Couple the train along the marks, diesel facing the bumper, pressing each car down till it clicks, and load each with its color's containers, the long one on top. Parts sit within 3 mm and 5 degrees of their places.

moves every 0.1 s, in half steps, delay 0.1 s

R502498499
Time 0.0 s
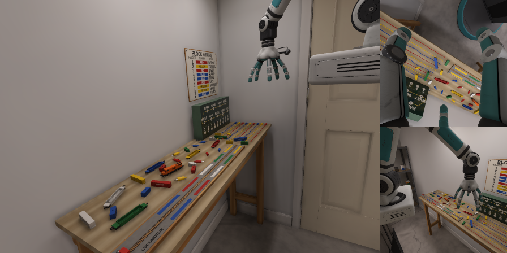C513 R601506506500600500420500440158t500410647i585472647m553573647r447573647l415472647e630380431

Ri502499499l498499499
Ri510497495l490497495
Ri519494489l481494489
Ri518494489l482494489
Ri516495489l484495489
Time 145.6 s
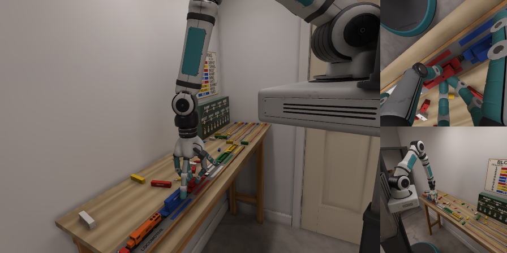C513 R497579398500600500416500554014t500484647i606466635m508512647r491512647l391464633e535421392

Rm500497499
R501500502502502499500
R500502503
R498506501503502500500
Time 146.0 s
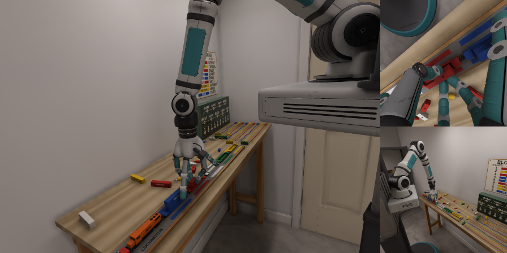C513 R497579399501600500416501554014t500484647i606466635m508512647r491512647l391464633e534422392

R502510499
R503510498
R502508499m500498499r500498499
R502504499t500501500m500499500r500499500
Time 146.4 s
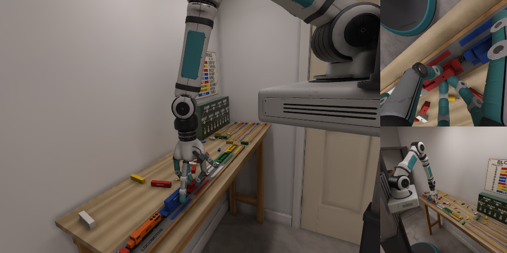C513 R497581398501600501416500555014t500484647i606466635m508512647r491512647l391464633e533423391

Rt500499500m500501500r500501500
hold
Rt500499500m501501500r499501500
Rt500499500r499501500
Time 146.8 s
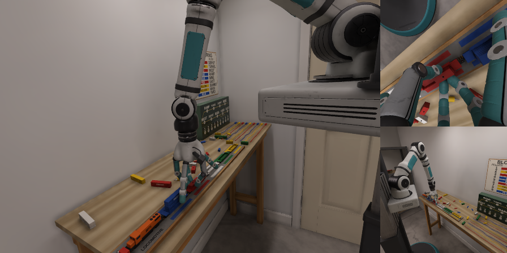C513 R497582398501600501416500555016t500483647i606466635m508513647r491513647l391464633e533424391

Rt500497500m503503500r498503500
Rt500494500m503504500r497504500
Rt500496500i501500499m503504500l499500499
Rt500499500i504499497m502502500r498502500l498499498
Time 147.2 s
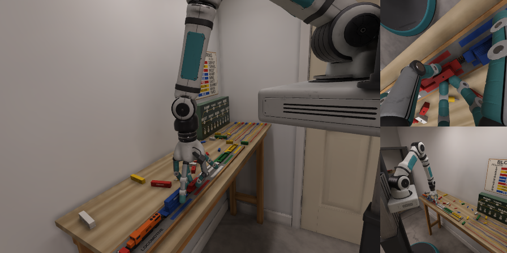C513 R497582398501600501416500555024t500479647i606466635m511515647r489516647l391464633e533424391

Ri506498495l497499497
hold
Ri503499497
Ri502499498l496499496
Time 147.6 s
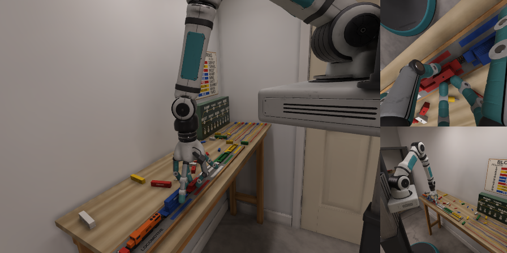C513 R497582398501600501416500555026t500479647i611464631m512517647r488517647l391464633e533424391

hold
R503496500t500501499
R503482500
R503470508500496500500t500500499
R503472542497484500500
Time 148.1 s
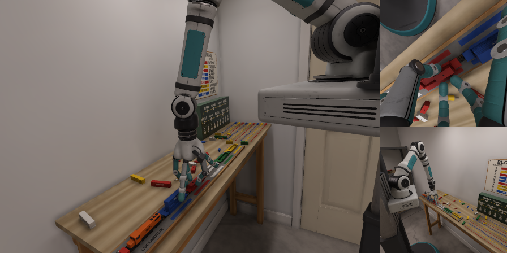C513 R497579399501600501416500554026t500480646i612463629m512517647r488517647l391464632e535421391

R504482581494470502500
R506492607492460503500
R506498614494458502500
R505504610494458502500
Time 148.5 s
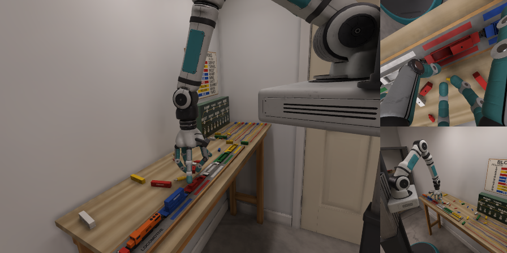C513 R497577419500600496405501531026t500479646i612463629m512517647r488517647l391464632e538422405

R505508595494462502500
R506514563497474502500
R505516531500486503500
R503512510
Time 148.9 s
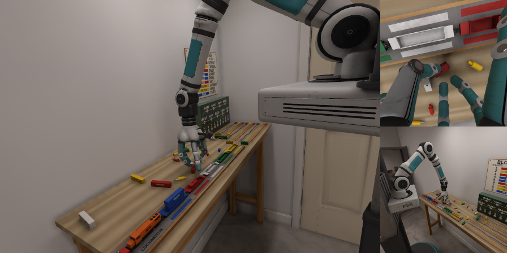C513 R498580433499600493401500511026t500479646i612463629m512517647r488517647l391464632e539426415

hold
hold
hold
R503508498
R503518498500502500500
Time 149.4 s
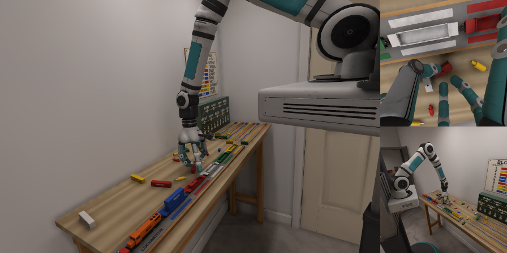C513 R498580434499600493401500511026t500479646i612463629m512517647r488517647l391464632e539427415

R503522500
R501520502t500501501m498498500r501498500
R503514500t500504501m496495500r503495500
Rt500505500
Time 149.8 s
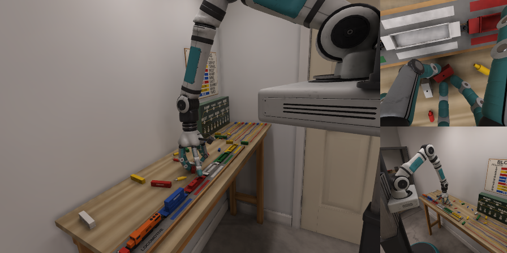C513 R498585434499600493401500511026t500479646i612463629m512516647r488517647l391464632e537430416

R502500499t500506499m496495499r504495499
Rt500506499m496495499r504495499
Rt500501500m499499500r502497500
Rt500502498i498501501m499497498r501498498l498499498
